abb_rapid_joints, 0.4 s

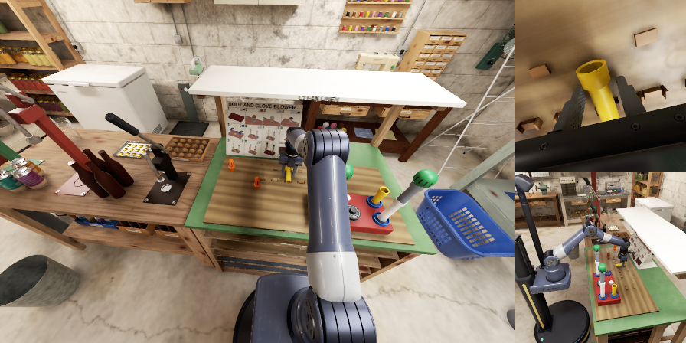R joints -7 63 52 1 70 7, 642 69 37, -8 0 -100, -1 -100 0, 44. Torso joints 518. Base. Camera 21 163 703, 68 8 -73, 11 -99 0
MoveAbsJ [-6.5,62.6,51.8,0.6,70.1,6.7], vmax, fine, tool0;
g_MoveTo 44.5;
Set_torso [517.8];
Set_base [0.0,0.0,0.0];

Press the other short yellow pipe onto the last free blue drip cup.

MoveAbsJ [-6.5,63.2,51.9,0.6,69.6,6.3], vmax, fine, tool0;
g_MoveTo 4.4;
Set_base [0.1,0.0,0.0];
